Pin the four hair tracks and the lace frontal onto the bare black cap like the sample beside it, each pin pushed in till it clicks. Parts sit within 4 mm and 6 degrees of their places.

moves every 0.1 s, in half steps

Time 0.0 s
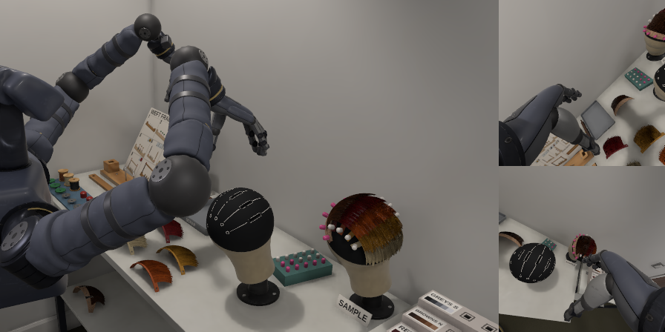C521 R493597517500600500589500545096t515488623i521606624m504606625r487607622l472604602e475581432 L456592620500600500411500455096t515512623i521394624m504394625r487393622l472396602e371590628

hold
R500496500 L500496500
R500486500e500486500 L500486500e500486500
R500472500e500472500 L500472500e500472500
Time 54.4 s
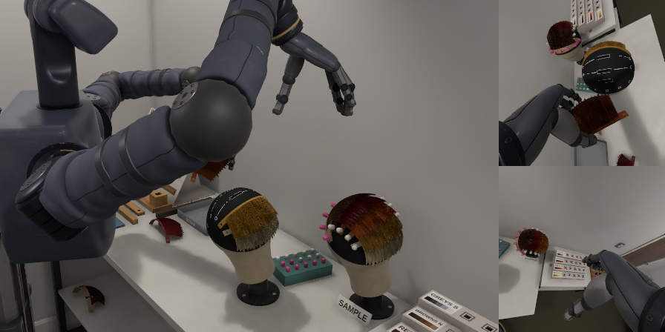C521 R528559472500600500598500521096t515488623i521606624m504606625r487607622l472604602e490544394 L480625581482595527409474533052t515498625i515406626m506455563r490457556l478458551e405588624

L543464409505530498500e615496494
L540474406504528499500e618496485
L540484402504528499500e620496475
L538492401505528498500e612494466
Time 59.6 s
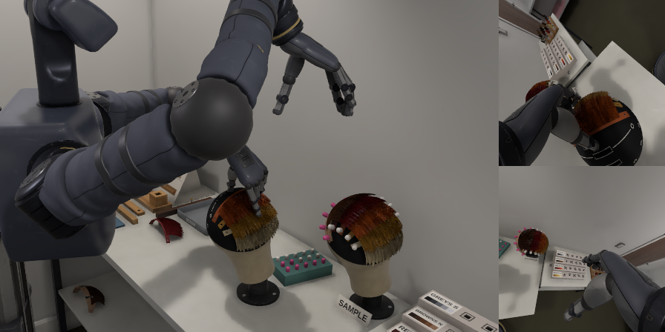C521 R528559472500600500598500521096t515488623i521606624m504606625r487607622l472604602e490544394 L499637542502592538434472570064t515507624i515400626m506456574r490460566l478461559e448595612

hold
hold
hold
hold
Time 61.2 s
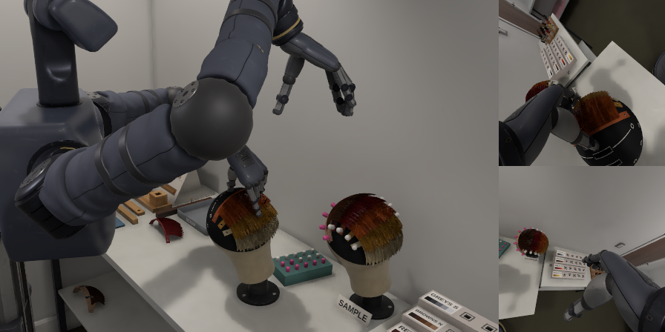C521 R528559472500600500598500521096t515488623i521606624m504606625r487607622l472604602e490544394 L499637542502592538434472570064t515507624i515400626m506456574r490460566l478461559e448595612

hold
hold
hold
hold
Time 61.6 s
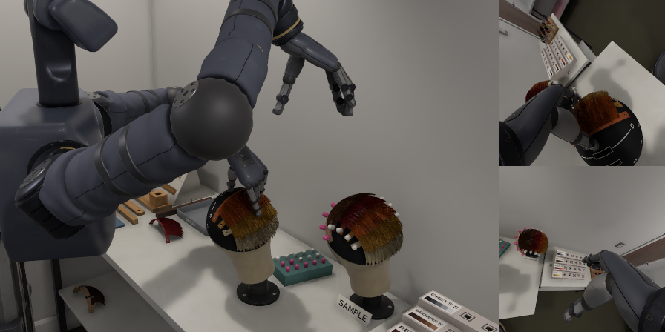C521 R528559472500600500598500521096t515488623i521606624m504606625r487607622l472604602e490544394 L499637542502592538434472570064t515507624i515400626m506456574r490460566l478461559e448595612

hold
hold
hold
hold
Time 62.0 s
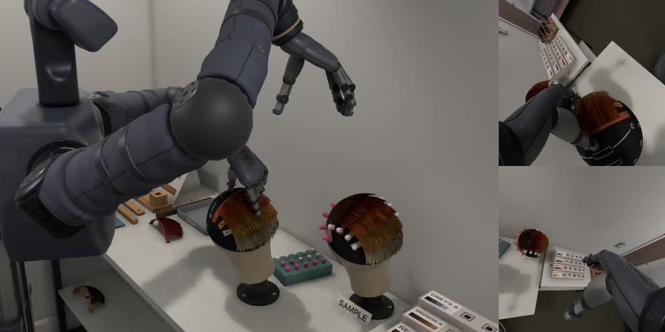C521 R528559472500600500598500521096t515488623i521606624m504606625r487607622l472604602e490544394 L499637542502592538434472570064t515507624i515400626m506456574r490460566l478461559e448595612

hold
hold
L499488497
L495474496500498500500
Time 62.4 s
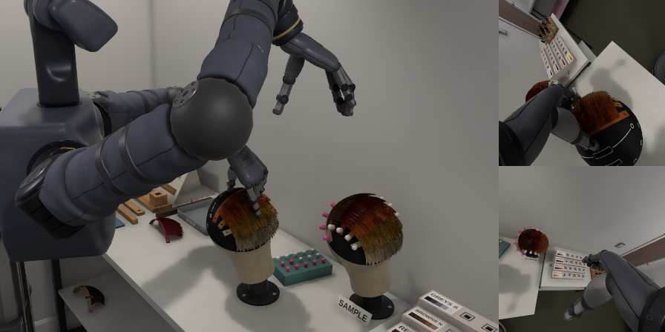C521 R528559472500600500598500521096t515488623i521606624m504606625r487607622l472604602e490544394 L499636542502592538434472570064t515507624i515400626m506456574r490460566l478461559e448595612

L490456505497488501500
L484446520495476502500
L475444546493468502500
L466454571493464502500
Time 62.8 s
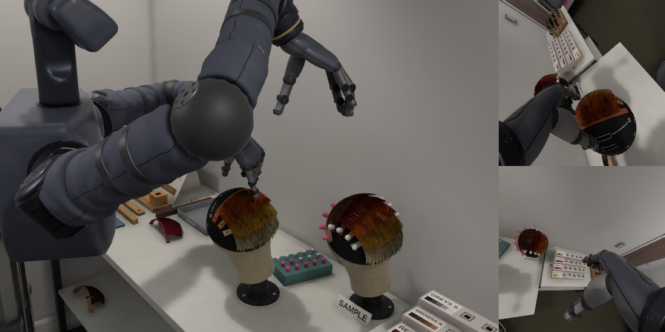C521 R528559472500600500598500521096t515488623i521606624m504606625r487607622l472604602e490544394 L497627545497593536426474562064t515507624i515400626m506456574r490460566l478461559e444590614

L457468589492462504500
L454482598492462504500
L452498599494464504500
L450510599494466504500
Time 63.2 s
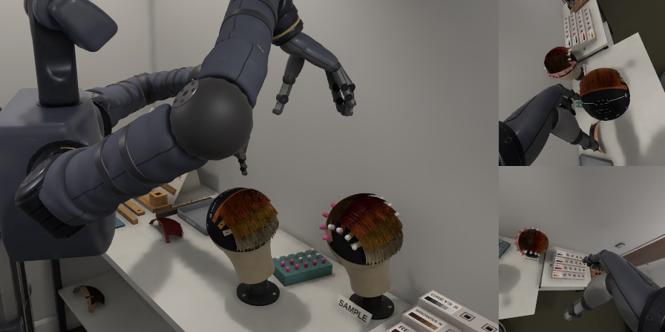C521 R528559472500600500598500521096t515488623i521606624m504606625r487607622l472604602e490544394 L486621567485595527411475538064t515507625i515400626m506456574r490460566l478461559e422588622

L450520597495468502500
L449528594495468502500
L450534592495470502500
L450540591495472502500e390490486
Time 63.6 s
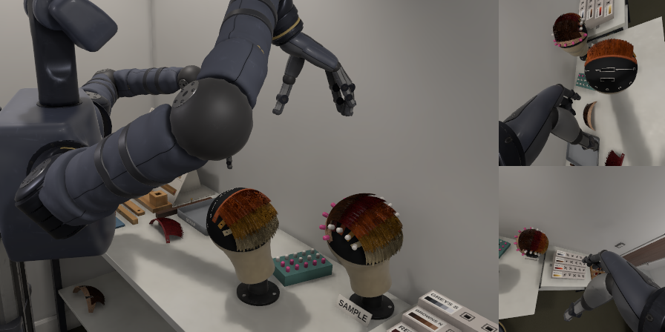C521 R528559472500600500598500521096t515488623i521606624m504606625r487607622l472604602e490544394 L476626584478596519405475520064t515507624i515400626m506456574r490460566l478461559e395586623

L449548588495472502500e401492479
L448552585495472502500e411490475
L451556582496474501500e425484473
L450560580496474501500e439486474
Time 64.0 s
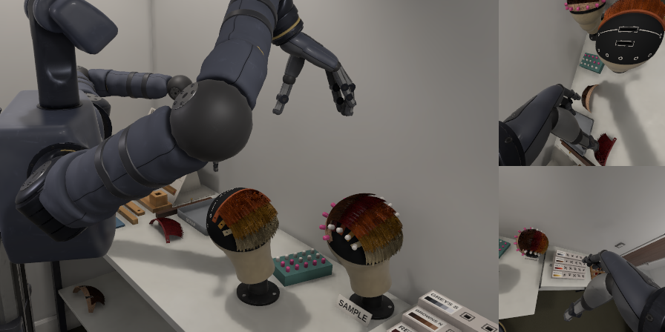C521 R528559472500600500598500521096t515488623i521606624m504606625r487607622l472604602e490544394 L464638605474596509404474499064t515507625i515400626m506456574r490460566l478461559e375584618

L449564577495474502500
L452566574497474503500
L451572572497474503500
L452574568496476501500
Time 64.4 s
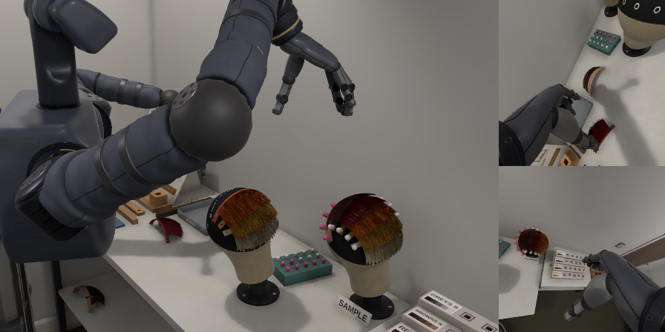C521 R528559472500600500598500521096t515488623i521606624m504606625r487607622l472604602e490544394 L453653621471596500406471481064t515507625i515400626m506456574r490460566l478461559e367581614

L453578566496476501500
L454580562497476501500
L458584559497476501500
L460586553495476502500e517512511
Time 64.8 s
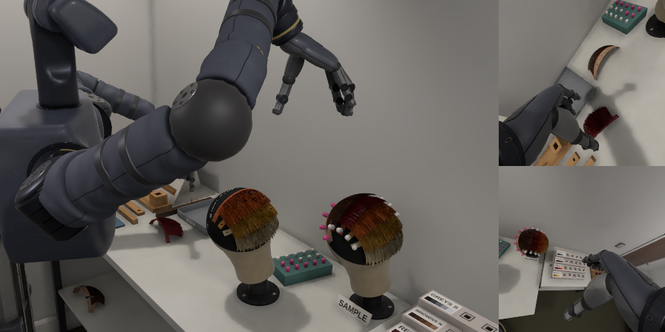C521 R528559472500600500598500521096t515488623i521606624m504606625r487607622l472604602e490544394 L444670635471595491411469465064t515507625i515400626m506456574r490460566l478461559e368580614

L465582545495476502500e523516513
L473572533497478501500e523512513
L484554520499484502500
L495534509500490500500
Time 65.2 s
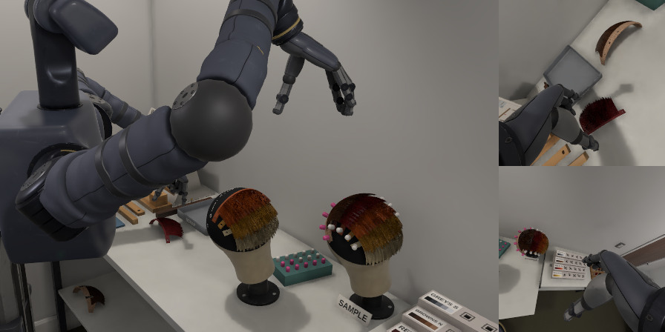C521 R528559472500600500598500521096t515488623i521606624m504606625r487607622l472604602e490544394 L438686642471594483418467453064t515507625i515400626m506456574r490460566l478461559e373583617

L497518503500494500500
hold
hold
hold
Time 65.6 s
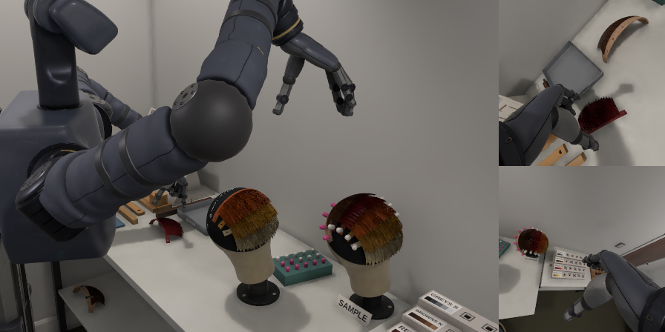C521 R528559472500600500598500521096t515488623i521606624m504606625r487607622l472604602e490544394 L438688642472594483419467451064t515507625i515400626m506456574r490460566l478461559e374583617

hold
hold
hold
hold
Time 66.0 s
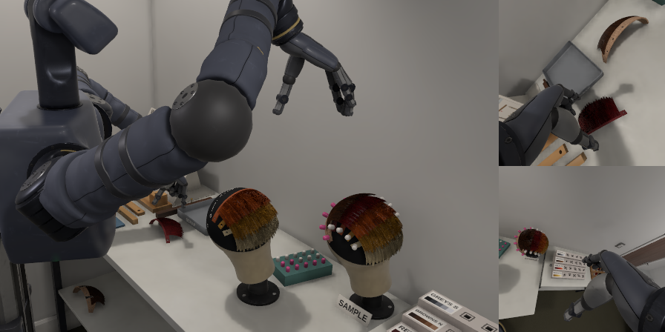C521 R528559472500600500598500521096t515488623i521606624m504606625r487607622l472604602e490544394 L438688642472594483419467451064t515507625i515400626m506456574r490460566l478461559e374583617

hold
hold
hold
hold
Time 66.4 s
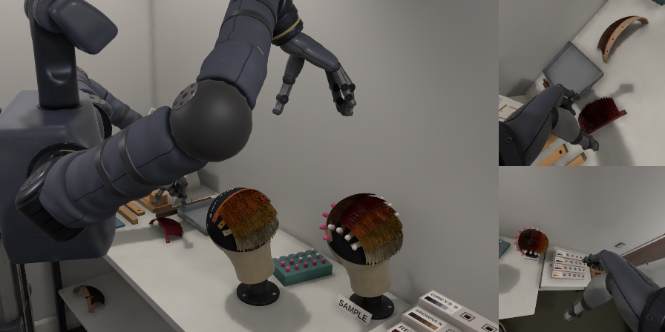C521 R528559472500600500598500521096t515488623i521606624m504606625r487607622l472604602e490544394 L438688642472594483419467451064t515507625i515400626m506456574r490460566l478461559e374583617

hold
hold
hold
hold
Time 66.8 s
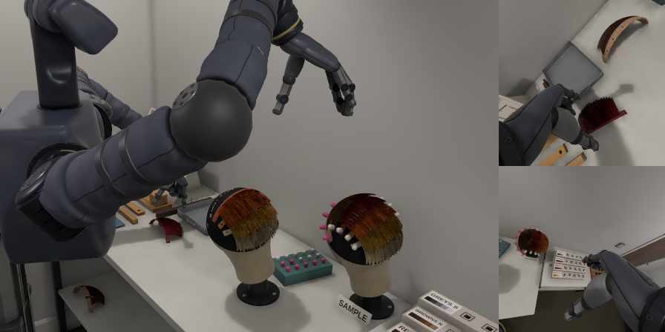C521 R528559472500600500598500521096t515488623i521606624m504606625r487607622l472604602e490544394 L438688642472594483419467451064t515507625i515400626m506456574r490460566l478461559e374583617

hold
hold
hold
L500508500
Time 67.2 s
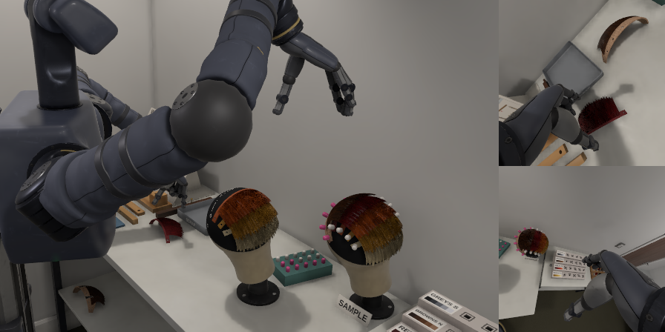C521 R528559472500600500598500521096t515488623i521606624m504606625r487607622l472604602e490544394 L438688642472594483419467451064t515507625i515400626m506456574r490460566l478461559e374583617

L500522500
L500540500
L499554502
L499558502
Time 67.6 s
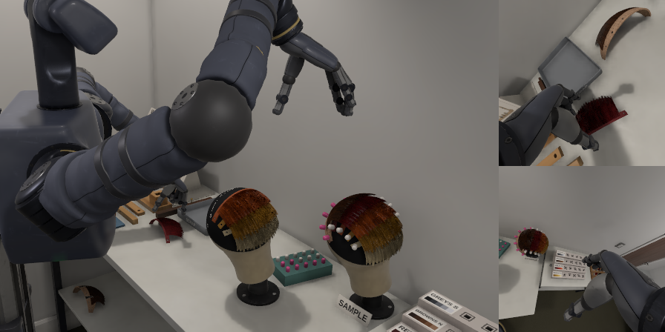C521 R528559472500600500598500521096t515488623i521606624m504606625r487607622l472604602e490544394 L437696643472594482419467451064t515507625i515400626m506456574r490460566l478461559e379586619

L499552502
L500538500
L500524500
L500510500
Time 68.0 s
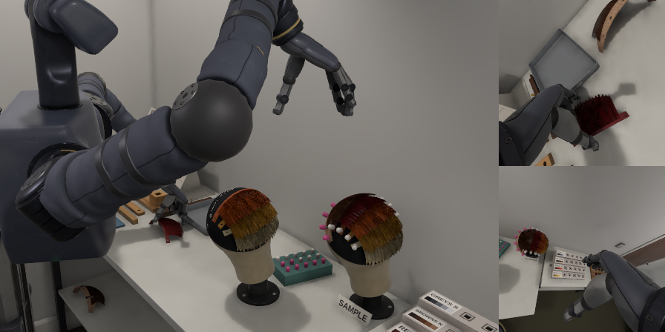C521 R528559472500600500598500521096t515488623i521606624m504606625r487607622l472604602e490544394 L438705643472594482419467451064t515507625i515400626m506456574r490460566l478461559e385589621

hold
L500500500
Lt500496500i500502500
Lt500489500i500510500
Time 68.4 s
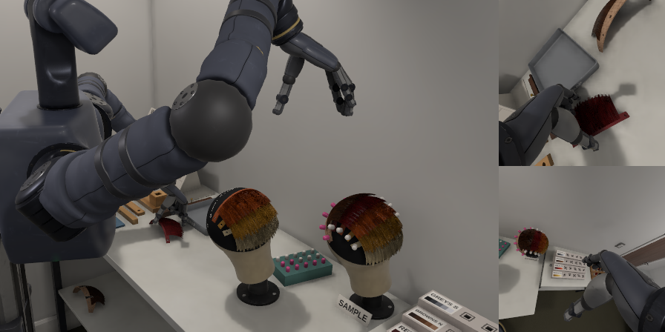C521 R528559472500600500598500521096t515488623i521606624m504606625r487607622l472604602e490544394 L437705643472594483419467451062t515506625i515401626m506456574r490460566l478461559e386589621

Lt500489500i500511500
Lt500490499i500510499
Lt500499501i500501501
Lt500494501i500505501m500500498r500500498l501500499
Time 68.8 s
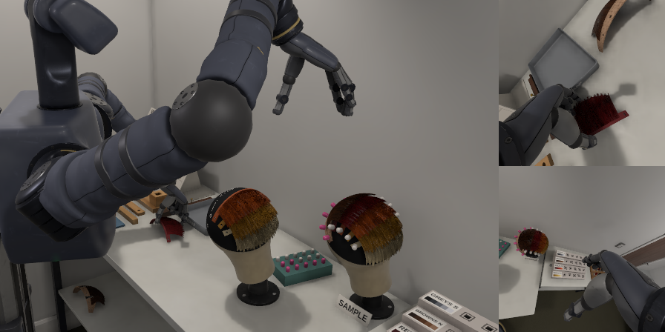C521 R528559472500600500598500521096t515488623i521606624m504606625r487607622l472604602e490544394 L437705643472594483419467451053t515500624i515407625m506456574r490460566l478461559e386589621

Lt500490502i500510502m500500497r500500497l501500497
Lm500500497
L500498500t500489501i501511501m500500497r500500497l501500497
L500488500t500489500m500500497r500500497
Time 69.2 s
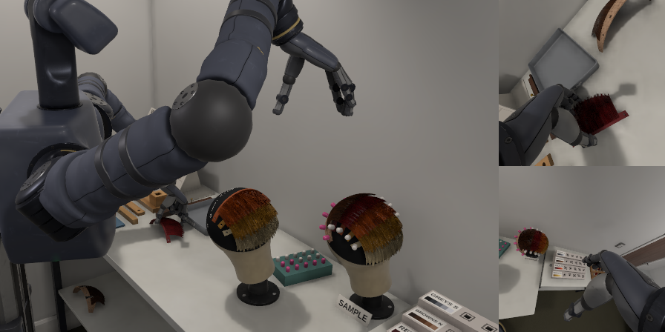C521 R528559472500600500598500521096t515488623i521606624m504606625r487607622l472604602e490544394 L437705643472594483419467451053t515499625i515407626m506456571r490460563l479460556e386589621

L500474500m500500497l500499498
L501456498501506498500m500500497r500500497l500500498
L507440492502512494500
L514424484503520492500m500500497r500499497l500499498e445480480
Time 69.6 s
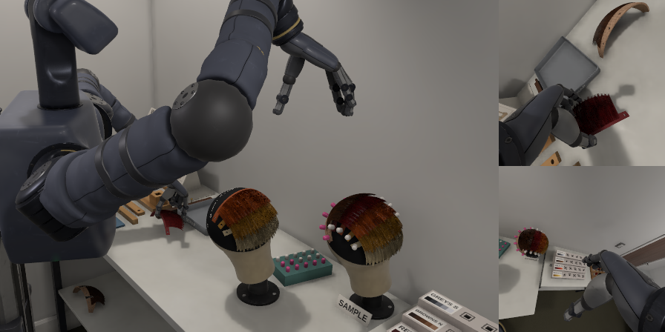C521 R528559472500600500598500521096t515488623i521606624m504606625r487607622l472604602e490544394 L438696642473595485417469454052t515499625i516408626m506456567r490460559l479460554e379585619

L525412473503528491500
L534406463502532488500t501489501m500500497l500499498
L538408458502532488500m500499498r499499498
L542412454505530487500
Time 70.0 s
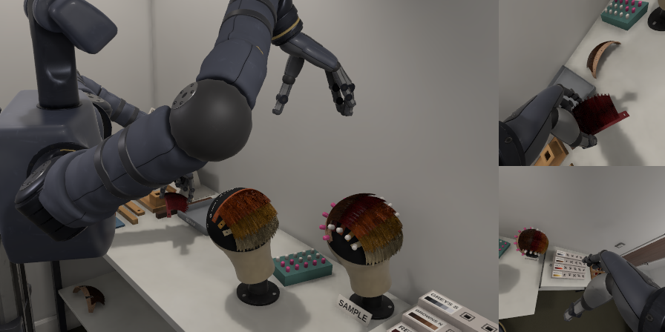C521 R528559472500600500598500521096t515488623i521606624m504606625r487607622l472604602e490544394 L444679637477597492408476471052t515499625i516408626m506456564r490459557l478459552e368581614

L544414448504530489500
L546418444502530488500i500510501r500498499l500499500
L546420442502530488500e484506492
L548424438502530488500
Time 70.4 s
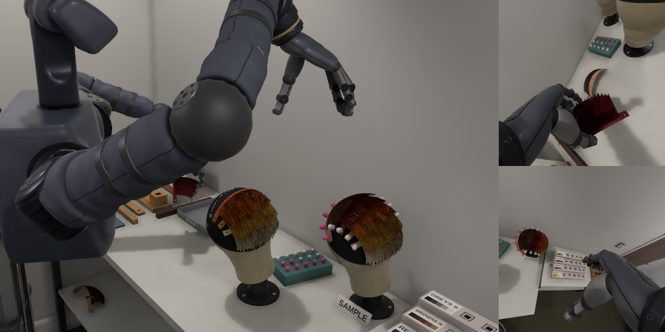C521 R528559472500600500598500521096t515488623i521606624m504606625r487607622l472604602e490544394 L455659624486599500401486495053t515499625i515407626m506455563r490457556l478458551e364581612

L547426434504530489500
L547430430504530489500
L545434427502530488500
L544438424502530488500
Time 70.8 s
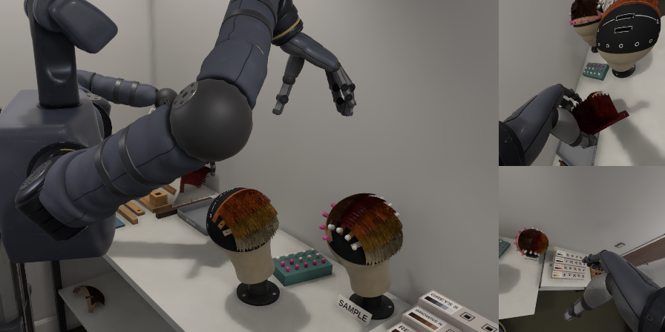C521 R528559472500600500598500521096t515488623i521606624m504606625r487607622l472604602e490544394 L464645611494600505401494514053t515499625i515407626m506455563r490457556l478458551e365582613

L545440423502530488500
L544444418504530489500
L542450413504530489500e543514522
L541456410503530486500e549518522
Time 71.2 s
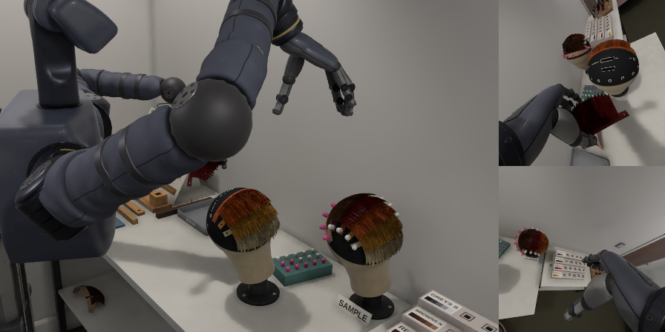C521 R528559472500600500598500521096t515488623i521606624m504606625r487607622l472604602e490544394 L475631592506599508408502538053t515499625i515407626m506455563r490457556l478458551e373584617

L539460408503532486500
L539468403503532486500
L536478400504532489500
L532490399504534489500
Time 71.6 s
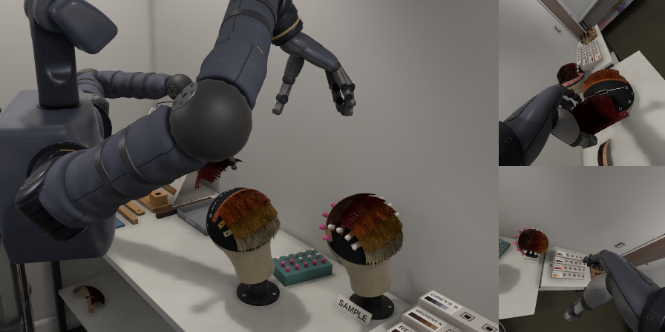C521 R528559472500600500598500521096t515488623i521606624m504606625r487607622l472604602e490544394 L483624571517598508420509559053t515499625i515407626m506455563r490457556l478458551e388586622

L529500402503534486500
L526514416503530486500
L519522435504526489500
L512522460501518492500
